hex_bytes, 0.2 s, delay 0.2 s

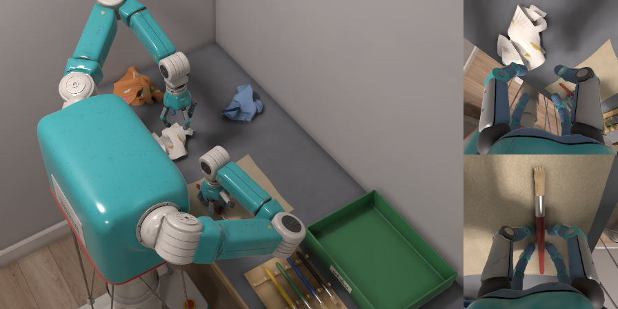R -26 1470 1058, -1 100 2, -98 -2 21, 32, tips 0 -23 123, 22 0 123, 0 22 123, -22 0 123. L -140 1312 1270, 1 100 -1, 84 -1 55, 59, tips 0 37 123, 36 0 123, 0 -36 123, -36 0 123. Base. Camera 1484, 1 76 65, 100 -2 0

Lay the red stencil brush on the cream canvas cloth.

7F77FC7C1800800800C298008008008008008008007EB7F980080080080080080080080080085C800800800800800800800800800800800800800800800
